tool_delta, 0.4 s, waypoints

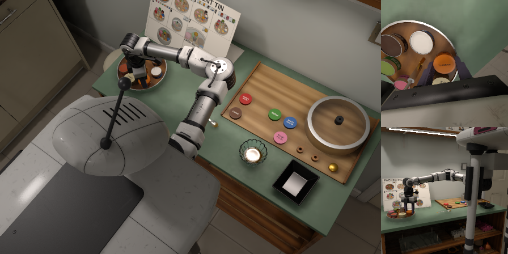R -302 1260 849, 1 100 -1, 17 -1 -98, 49. Base. Camera 1312, -8 89 44, 100 9 0

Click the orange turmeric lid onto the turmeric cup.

R500500499501500501515 B499500500
